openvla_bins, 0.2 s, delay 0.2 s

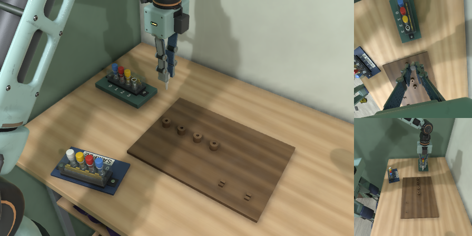R -26 -119 882, -3 73 68, 57 -55 61, 16. Base. Camera 676, 3 -72 -69

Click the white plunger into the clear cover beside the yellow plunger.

102 113 145 128 128 128 0 128 128 128
